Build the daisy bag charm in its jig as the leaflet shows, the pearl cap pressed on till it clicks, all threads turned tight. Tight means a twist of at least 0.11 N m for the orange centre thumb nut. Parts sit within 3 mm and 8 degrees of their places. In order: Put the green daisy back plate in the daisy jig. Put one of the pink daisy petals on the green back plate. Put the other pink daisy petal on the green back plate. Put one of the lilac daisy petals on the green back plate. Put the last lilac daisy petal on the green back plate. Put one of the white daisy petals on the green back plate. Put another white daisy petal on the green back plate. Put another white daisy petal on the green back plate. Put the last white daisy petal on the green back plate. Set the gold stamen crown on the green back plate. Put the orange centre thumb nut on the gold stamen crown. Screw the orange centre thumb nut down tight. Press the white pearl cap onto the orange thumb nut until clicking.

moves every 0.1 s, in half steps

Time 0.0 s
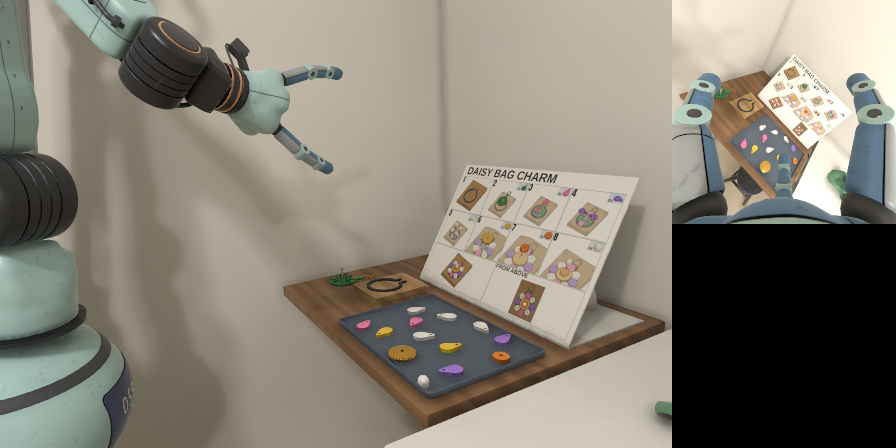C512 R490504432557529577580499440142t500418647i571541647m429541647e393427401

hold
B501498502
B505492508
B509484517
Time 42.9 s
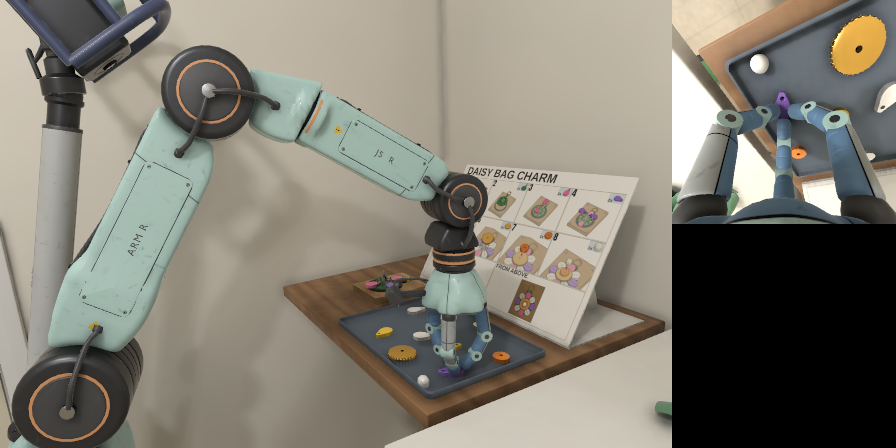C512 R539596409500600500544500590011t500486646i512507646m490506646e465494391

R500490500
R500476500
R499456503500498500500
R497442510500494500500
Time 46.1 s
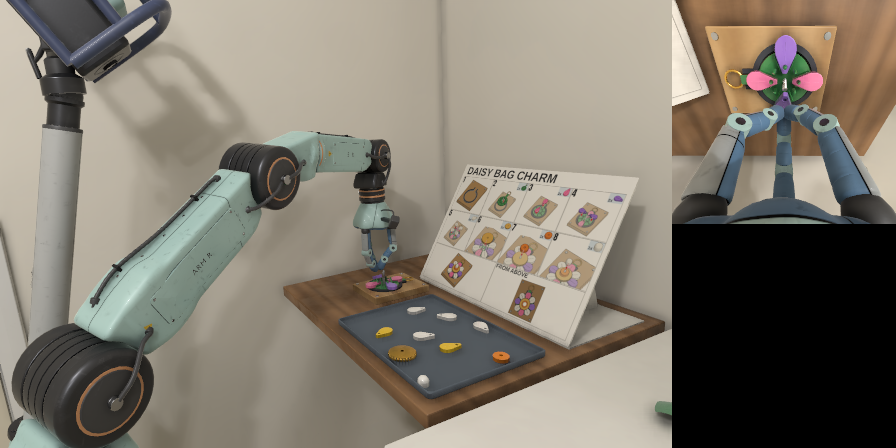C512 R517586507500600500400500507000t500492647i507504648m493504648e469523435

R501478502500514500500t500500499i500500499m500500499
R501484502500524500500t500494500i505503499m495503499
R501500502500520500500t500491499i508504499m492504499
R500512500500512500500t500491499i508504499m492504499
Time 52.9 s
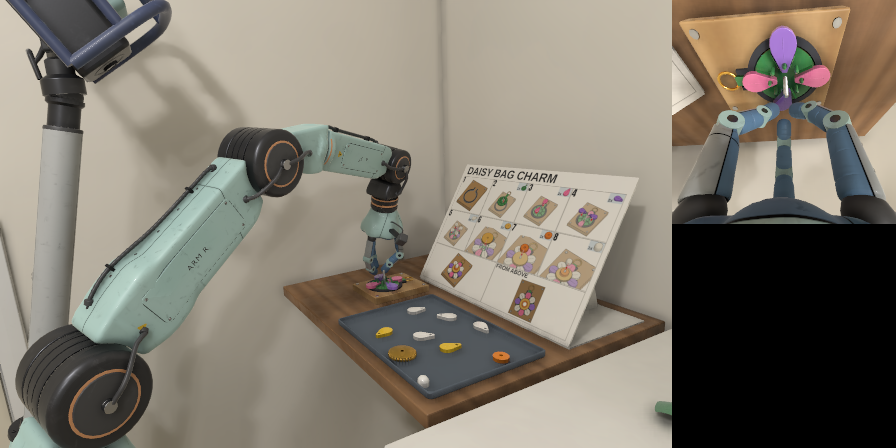C512 R518588507488597523402485512013t500485647i513508646m489507647e471517427

R500500504
Rm497502500
R500502504
R500506504
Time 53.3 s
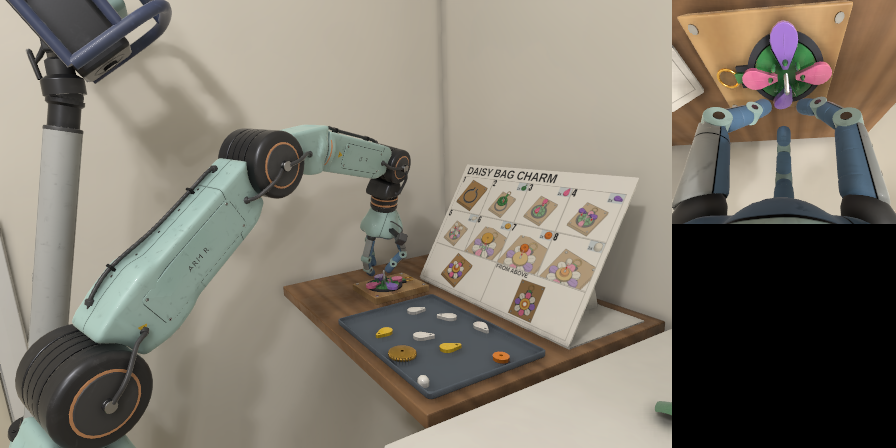C512 R518588508488597522402485512034t500475646i522512647m478512647e471518427

R499512503
R498514501
R494512502
R493506503
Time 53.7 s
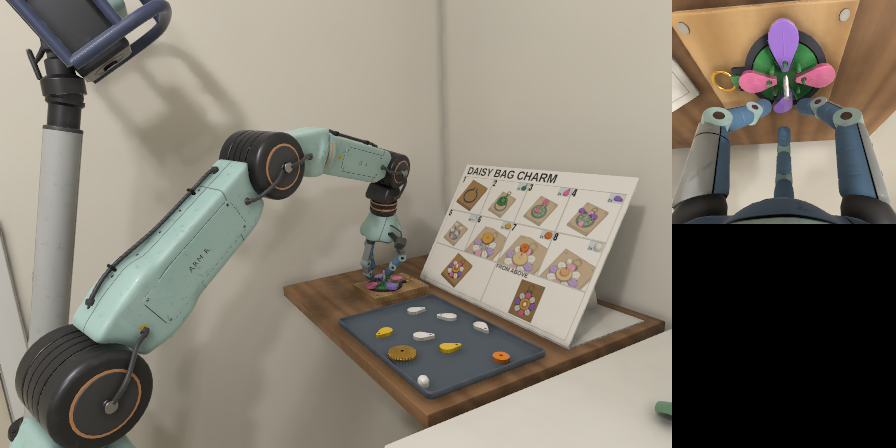C512 R517590509488597522402485512035t500475646i522512647m478513647e471518428

R491502503
R491500503
R491500503
R493500503
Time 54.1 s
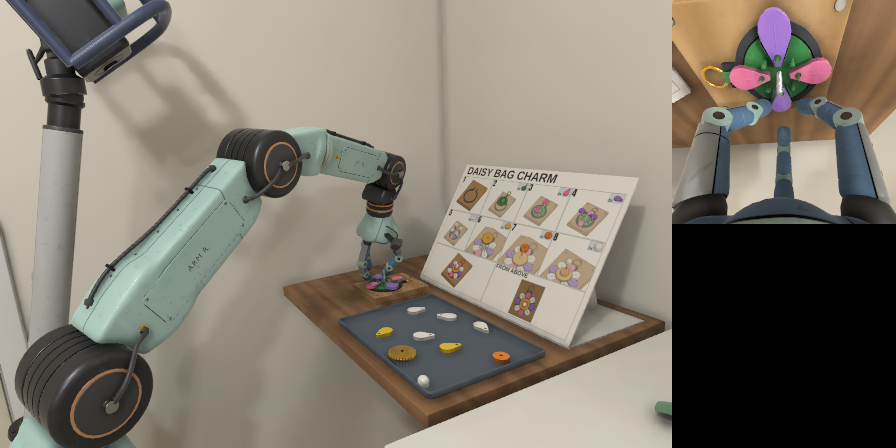C512 R515591509488597522402485512035t500475646i522512647m478513647e471517428

hold
hold
hold
hold
R499484498501500497500
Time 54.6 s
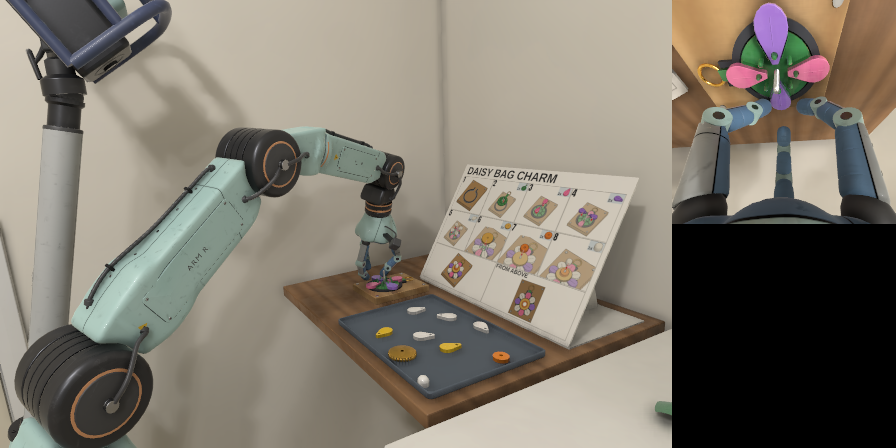C512 R515591509488597522402485512035t500475646i522512647m478513647e470517428

R500468496505504496500
R504452483513520489500
R513448465523540483500t500505500i496498500m505497500
R521460443533562479500
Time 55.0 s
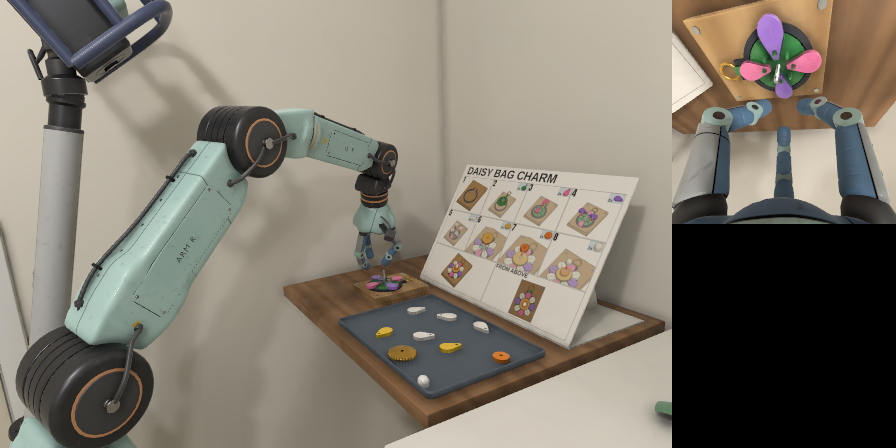C512 R516582506499594533404490526033t500476646i522512647m479512647e465506419

R531486429539578483500i496498500m505497500
R534500425542584487500t500504500i496498500m504498500
R534504425541582491500t500503499i496498498m505498498
R536506429536576506500t500502500i498499500m501500500
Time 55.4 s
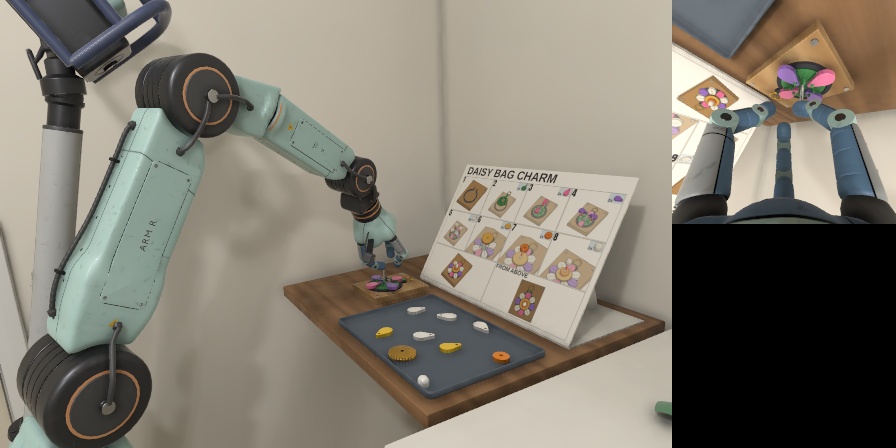C512 R524580491534580550433483572021t500482646i517510646m484509647e453492401

R537506433533572520500t500502499i496498498m504498498
R541508433531572527500t500499501i501501501m499500501
R543508433529572532500t500502499i497498499m504498498
R543508433521572539500t500499501i501500501m498501501
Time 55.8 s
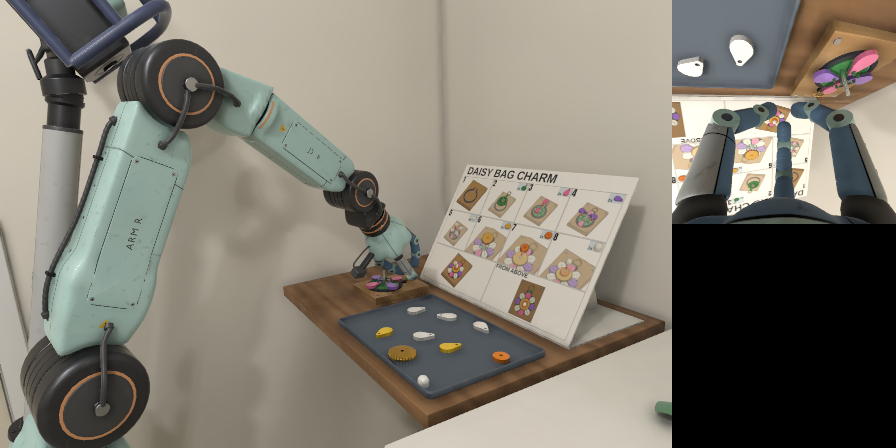C512 R533581476545576547484456588018t500482646i515509646m486508646e452490396

R546510434514572548500
R548510439499572556500t500499501i501501501
R547512444485572563500
R542516452474564563500
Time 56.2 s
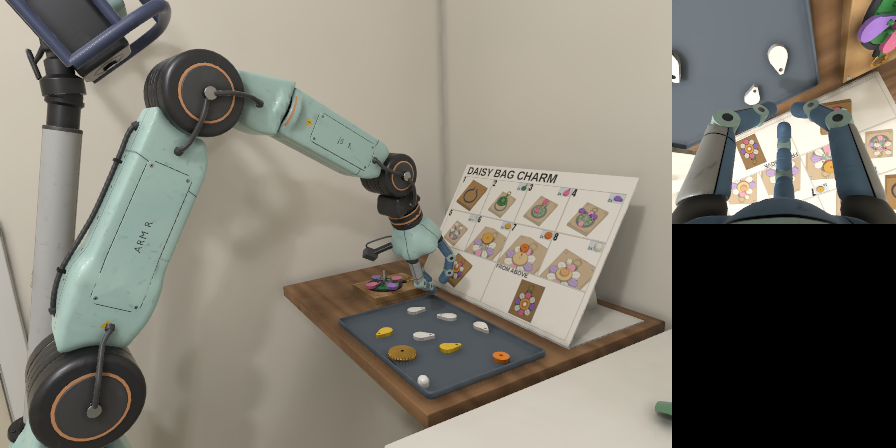C512 R543584463530592525548463579020t500482647i515509646m485509647e460494400

R534520464470552556500
R524524478473536542500
R514526491480520527500
R505516496488508515500
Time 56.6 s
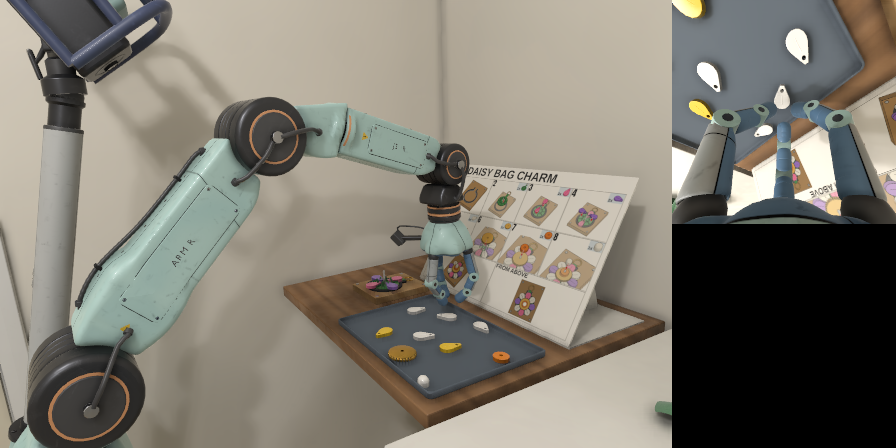C512 R548589457502600502576497565020t500482647i515509647m485509647e476509409

R502506499
R500502500
hold
hold
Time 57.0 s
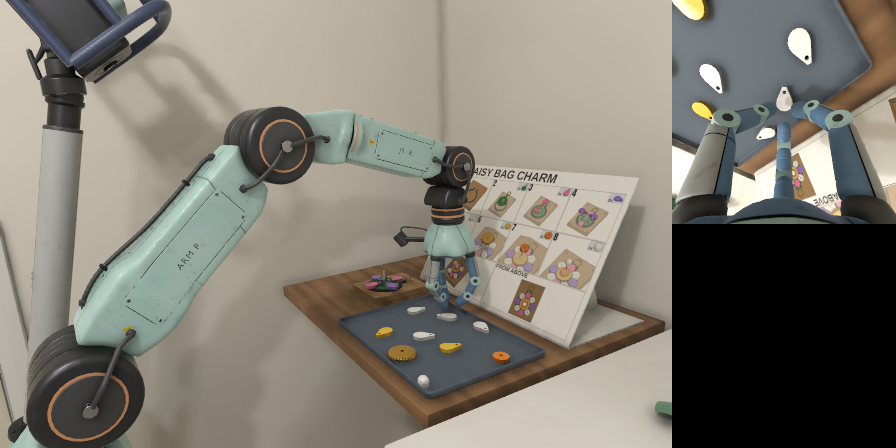C512 R548590457500600500576500564020t500482647i515509647m485509647e478510410

hold
R500512500
R502526499
R502530499
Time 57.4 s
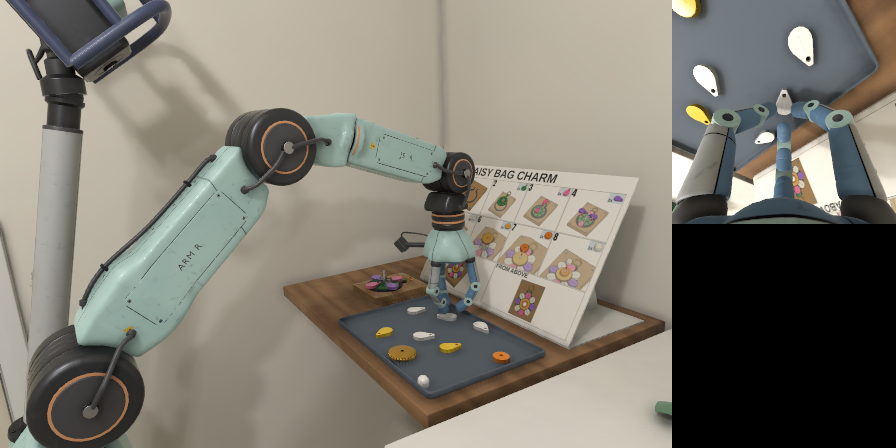C512 R548593457500600500576500565020t500482647i515509647m485509647e478511410

R500524500
R500514500
hold
hold
R500500500t500506500i496497500m504497500
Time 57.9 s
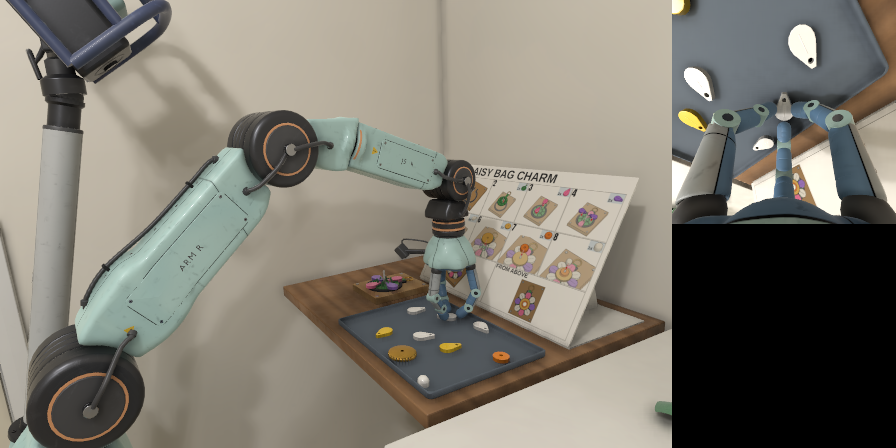C512 R548596457500600500576500565020t500482647i515509647m485509647e479512411

hold
Rt500506500i496497500m505497500
Rt500503499i497498499m504498499
R500504500500498500500t500505497i493496496m507496496
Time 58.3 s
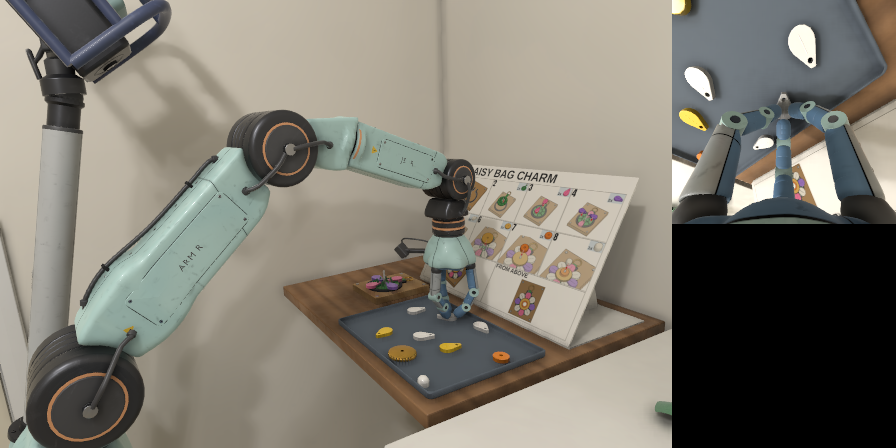C512 R548595457500600500576500565010t500488647i513507647m488506647e478512411

hold
hold
R500502500
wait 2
R500492500
R500478500
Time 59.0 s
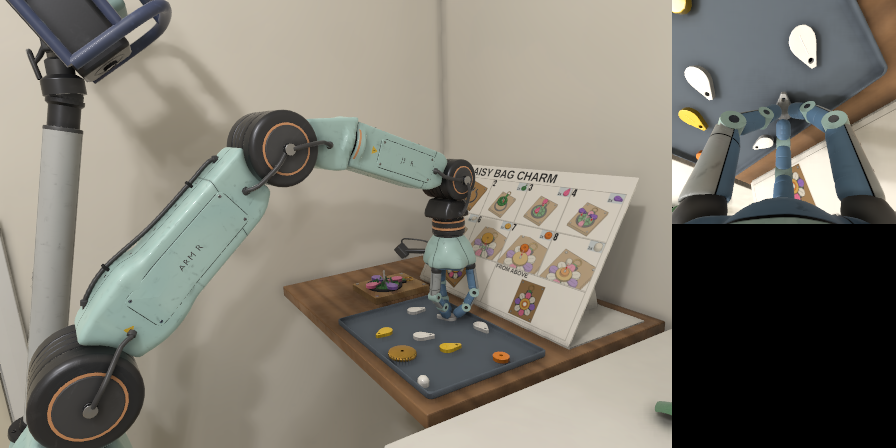C512 R548595457500600500576500565010t500488646i513507647m488506647e478511410

R499458503
R495444508
R484446536
R469456565
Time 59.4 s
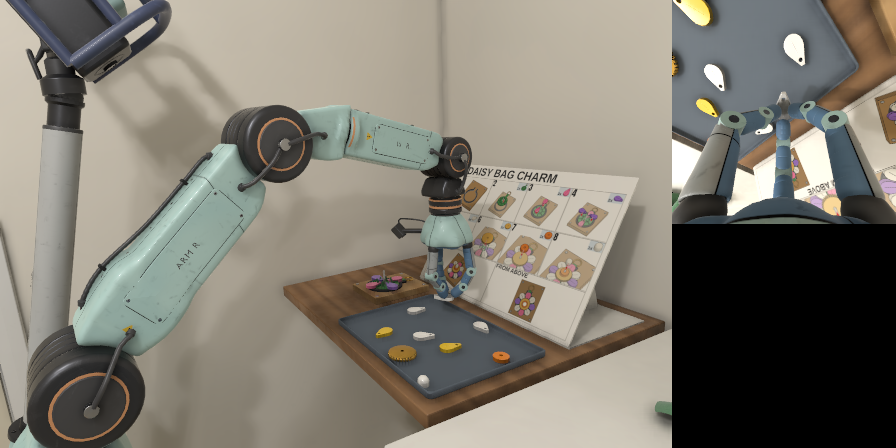C512 R547584460500600500576500565010t500488646i513507647m488506647e476510411

R459476590
R454490600500498500500
R454498600
R457498591500498500500
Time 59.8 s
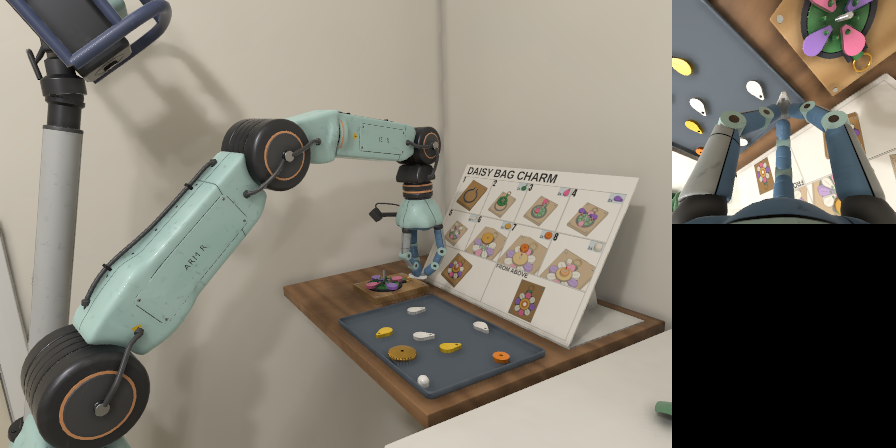C512 R537581480500600500575500566010t500488646i513507647m488506646e475515420

R461502579
R468506568
R478516549503498501500
R486524531
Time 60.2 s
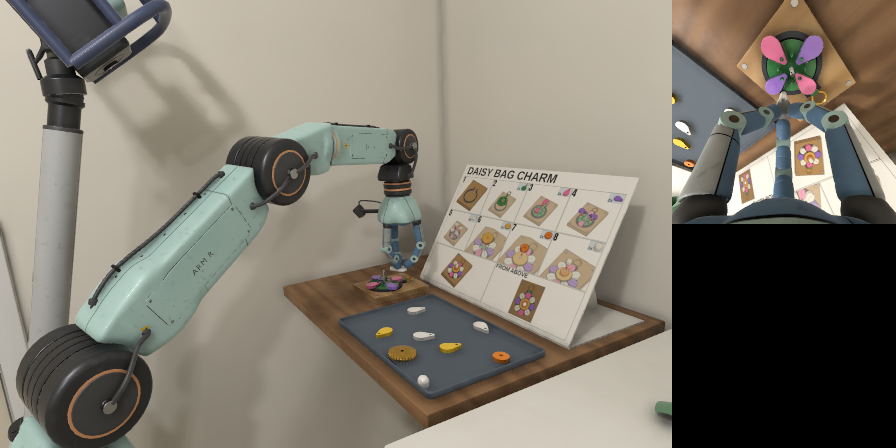C512 R530582494500600500574500567010t500488646i513507647m488506646e474521429

R493526515
R498520505
R500512500
hold
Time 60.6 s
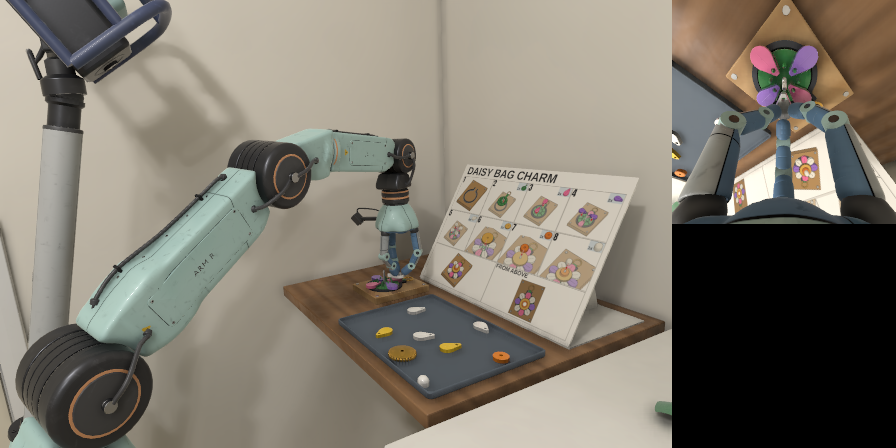C512 R529587496500600500574500567010t500488646i513507647m488506646e474522430

hold
hold
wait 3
R500508500
R501516502499502498500
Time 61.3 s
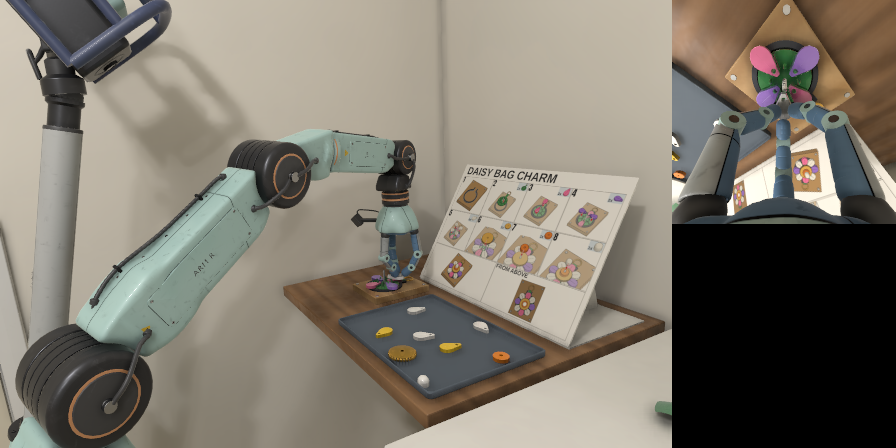C512 R529587496500600500574500567010t500488646i513507647m488506646e474522430

R503520501
R501518502m507497497
R500510500t500502499i495498498m504498498
R500504500t500498500i500500499m500501499
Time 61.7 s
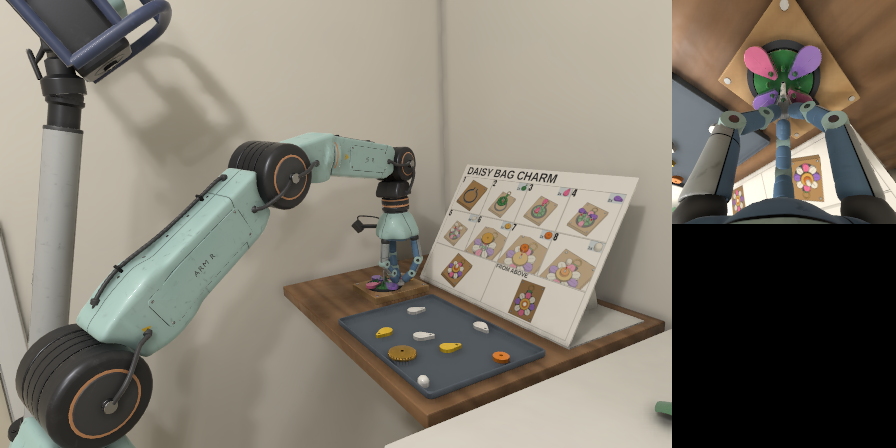C512 R529591497501600500575500566011t500488646i513507647m488506647e474522430

Rt500495500i503502500m497503500
Rt500494500m496503500
hold
Rt500497501i502502501
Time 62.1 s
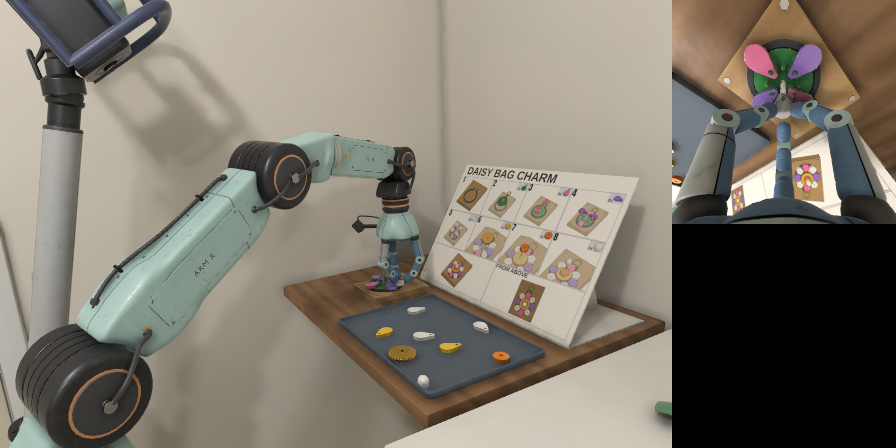C512 R529591496501600500575500566019t500482646i515508646m484509646e474522430

hold
Ri502502501
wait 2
R500484500502500499500
R499466496507504495500
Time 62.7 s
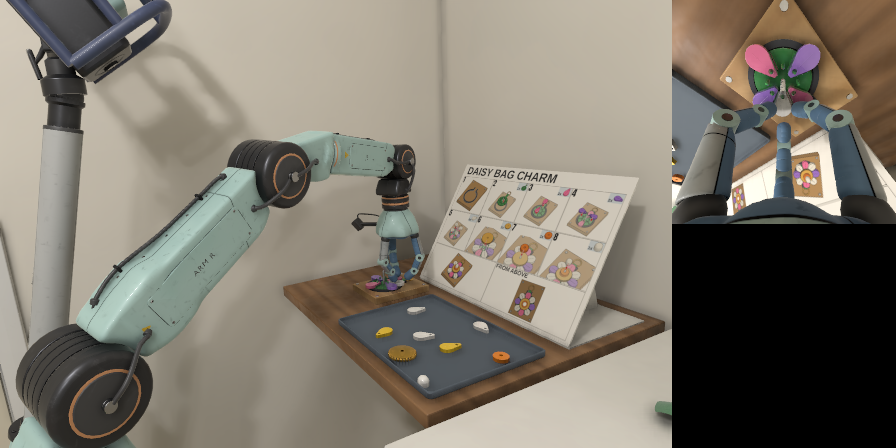C512 R529588497501600501575498566021t500482647i516510647m484509646e474522430

R497452482523524487500
R496448461538546482500i500499500
R494462445551564481500t500501500
R493484436558576483500
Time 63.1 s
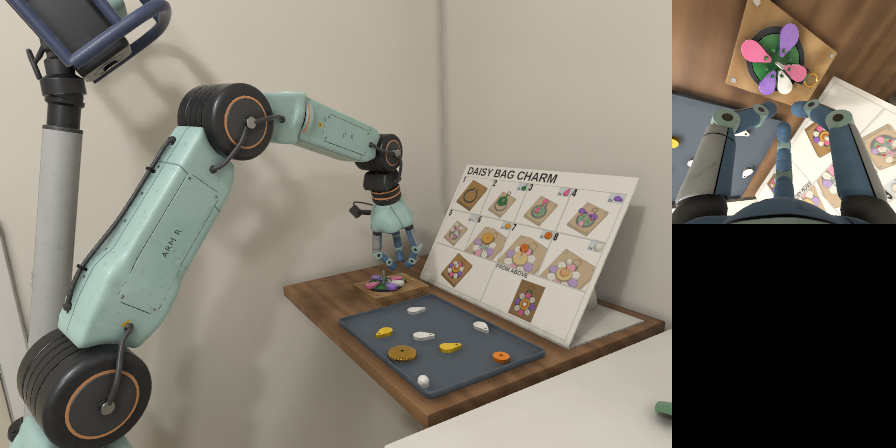C512 R529580490516596523590476537021t500482647i516509647m484509646e463501412

R492500433560580488500
R492504433560582495500
R496506431553582506500i499500500
R497506435544580520500
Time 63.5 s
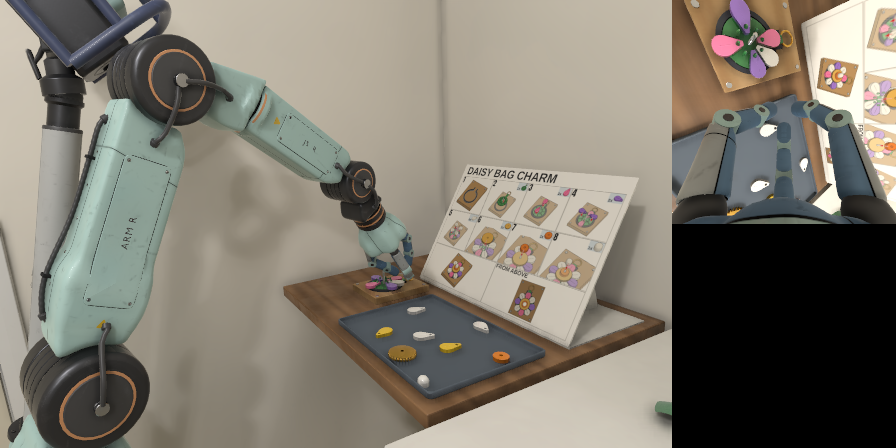C512 R528580474542579544588476460020t500482647i516509647m484509646e450489395

R500508436539576530500
R500508438536576534500
R500506438536576534500
R500506436536578534500
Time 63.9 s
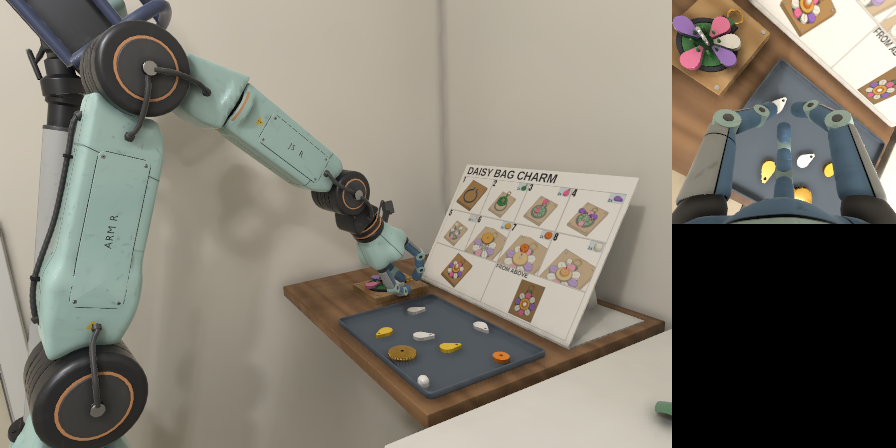C512 R528581460546578541553513416020t500482647i515509647m484509646e444486389

R502506437531578538500
R505508438523578545500
R508510442509582554500
R509510443498584563500
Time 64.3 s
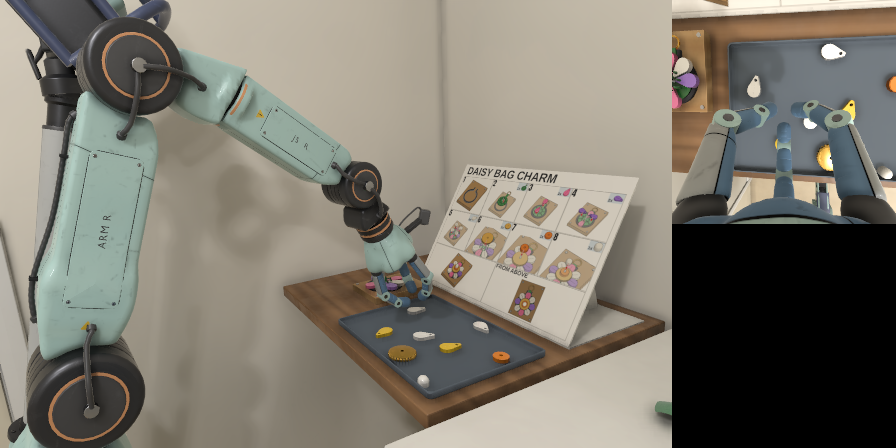C512 R529583449539587529498533405020t500482647i515509647m484509646e443486387

R512514451485574563500
R511516462479564559500
R510522475479546546500
R506526487482526532500
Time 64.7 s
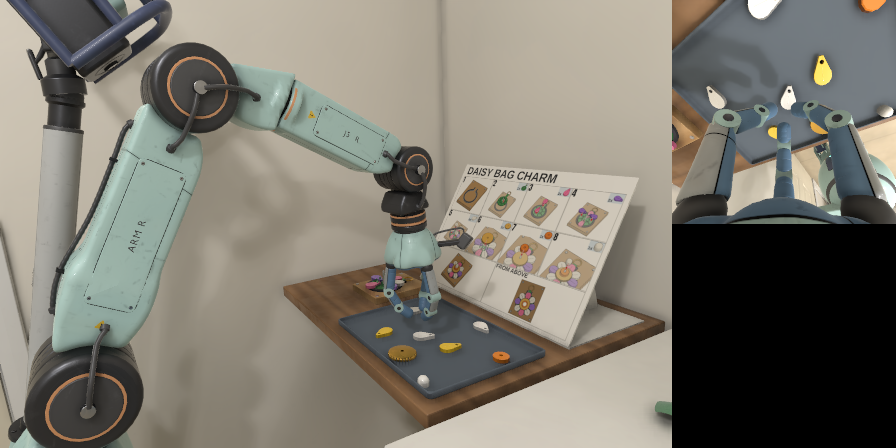C512 R531588439505600504443506418020t500482647i515509647m484509646e457492395

R502520495489512517500
R501508497496504506500
hold
hold
hold
